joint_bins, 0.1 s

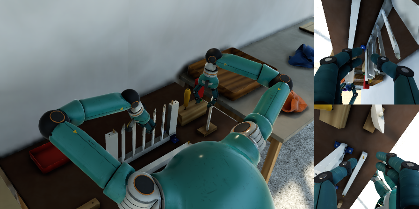R joints 84 99 -46 108 -72 96 2, 439 -378 989, -1 6 -100, -84 -55 -3, 36, tips 0 -27 145, 12 26 147, -12 26 147. L joints 129 56 -86 118 -81 54 109, 433 -45 994, 17 -45 -88, 95 30 3, 15, tips 0 16 144, 12 -16 146, -12 -16 146. Torso joints 410. Base. Camera -460 610 1935, 63 -50 -60, -59 -81 6

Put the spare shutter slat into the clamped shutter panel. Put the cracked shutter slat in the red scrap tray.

130 129 129 117 123 135 105 71 128 128 128 128 128 128 128 128 128 133 120 123 125 108 122 163 37 128 128 128 128 128 128 128 128 128 128 128 128 128
